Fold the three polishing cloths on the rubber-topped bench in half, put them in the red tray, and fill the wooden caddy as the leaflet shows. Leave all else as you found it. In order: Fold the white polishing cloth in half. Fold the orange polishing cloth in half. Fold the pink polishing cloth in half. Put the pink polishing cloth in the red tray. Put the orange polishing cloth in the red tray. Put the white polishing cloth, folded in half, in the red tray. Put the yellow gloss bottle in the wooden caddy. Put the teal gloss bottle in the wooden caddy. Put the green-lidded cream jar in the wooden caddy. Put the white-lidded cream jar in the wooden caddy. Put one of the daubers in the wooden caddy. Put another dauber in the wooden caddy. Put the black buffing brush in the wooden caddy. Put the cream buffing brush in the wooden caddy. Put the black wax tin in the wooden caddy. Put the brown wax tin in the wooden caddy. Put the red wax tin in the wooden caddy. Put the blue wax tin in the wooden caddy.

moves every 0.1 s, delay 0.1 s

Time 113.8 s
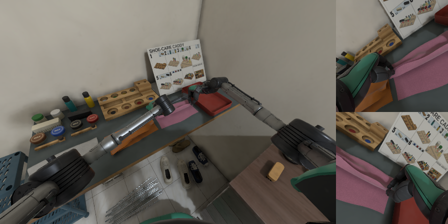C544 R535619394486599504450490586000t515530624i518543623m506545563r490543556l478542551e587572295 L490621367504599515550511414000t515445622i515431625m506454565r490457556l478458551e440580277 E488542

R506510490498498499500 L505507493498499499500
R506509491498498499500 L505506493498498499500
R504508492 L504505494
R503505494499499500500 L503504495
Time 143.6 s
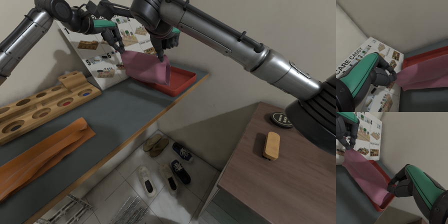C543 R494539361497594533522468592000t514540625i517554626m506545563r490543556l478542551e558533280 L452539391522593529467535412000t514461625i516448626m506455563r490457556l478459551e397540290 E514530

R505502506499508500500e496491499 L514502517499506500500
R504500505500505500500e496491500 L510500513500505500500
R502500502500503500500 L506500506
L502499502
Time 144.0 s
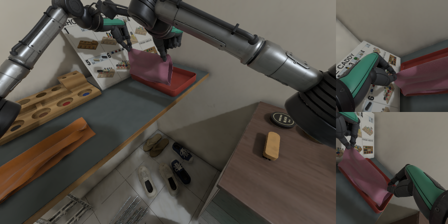C544 R496540363500595533531469590000t514540625i517554626m506545563r490543556l478542551e556530280 L457540397524594526460534415000t514461625i516448626m506455563r490457556l478459551e404540295 E514530

hold
hold
hold
hold
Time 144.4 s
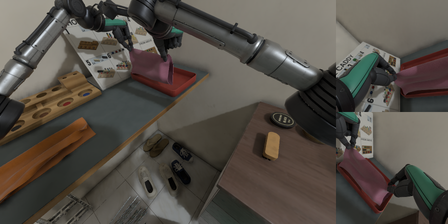C543 R496540363501595533532469590000t514540625i517554626m506545563r490543556l478542551e556530280 L457540398524593526460534415000t514461625i516448626m506455563r490457556l478459551e404540296 E514530

hold
hold
hold
hold
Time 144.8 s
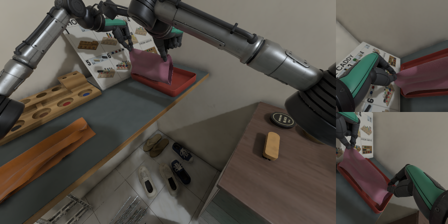C543 R496540363501595533532469590000t514540625i517554626m506545563r490543556l478542551e556530280 L457540397524593526460534415000t514461625i516448626m506455563r490457556l478459551e404540296 E514530

hold
hold
hold
hold
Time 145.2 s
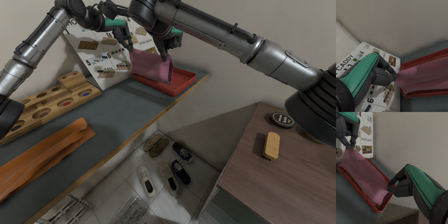C543 R496540363501595533532469590000t514540625i517554626m506545563r490543556l478542551e556530280 L457540397524593526460534415000t514461625i516448626m506455563r490457556l478459551e404540296 E514530

hold
hold
hold
R502501502 L502500502
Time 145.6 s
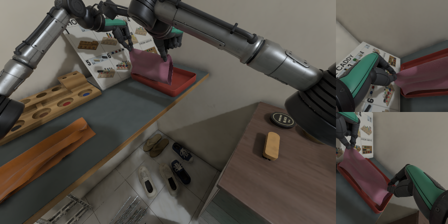C543 R496540363501595533532469590000t514540625i517554626m506545563r490543556l478542551e556530280 L457540397524593526460534415000t514461625i516448626m506455563r490457556l478459551e404540296 E514530

R503503504e502496500 L504501505
R505506507e505495499 L506503507
R505508507e505496499 L505506508
R505510506e504499500 L505507506
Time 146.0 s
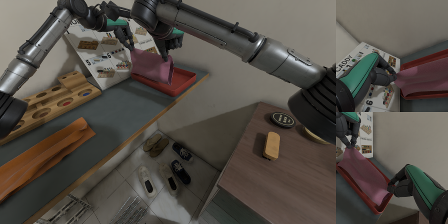C544 R497542365501595533532469590000t514540625i517554626m506545563r490543556l478542551e557528280 L459541399524594526460534415000t514461625i516448626m506455563r490457556l478459551e406540297 E514530

R503511503e504499500 L503509504
R502513502e505500499 L502511502
R501513502e504500499 L501512502
R502514502e505503499 L502512502
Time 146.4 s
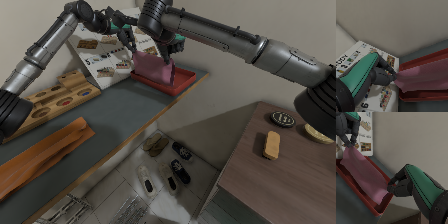C544 R498546367501594533532469590000t514540625i517554626m506545563r490543556l478542551e559528280 L460545401524594526460534415000t514461625i516448626m506455563r490457556l478459551e407541297 E514530

R503513502 L503512503
R505511505 L505510505
R506509507 L506509507
R508508508 L508508508
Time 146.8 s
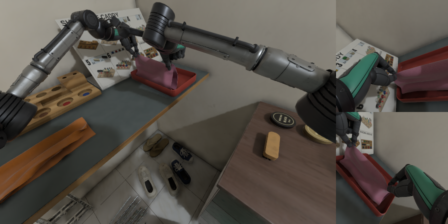C544 R500551369501595533532469590000t514540625i517554626m506545563r490543556l478542551e560530280 L461549403524594526460534415000t514461625i516448626m506455563r490457556l478459551e408543298 E514530

R508508509 L508508509
R509509510 L509509510
R509509510 L509510510
R509509510 L509510509502500500500
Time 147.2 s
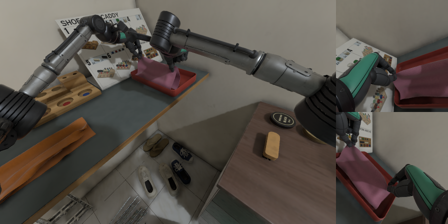C544 R503555372501595533532469590000t514540625i517554626m506545563r490543556l478542551e561532280 L465553407524594526460534415000t514461625i516448626m506455563r490457556l478459551e413544301 E514530

R509509509501500500500 L508510509502499499500
R509510509502501500500 L508511509502499499500
R508510509 L508511509502499499500
R508511509 L509511509503499499500
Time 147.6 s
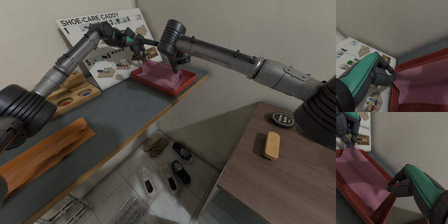C544 R507559376501594534532468589000t514540625i517554626m506545563r490543556l478542551e561535280 L468557411525593528461536415000t514461625i516448626m506455563r490457556l478459551e417545302 E514530

R509511509501501499500 L508512509
R509511509502501499500 L509512509503499499500
R509511510 L509512509
R509511510502500500500 L509513510502499499500
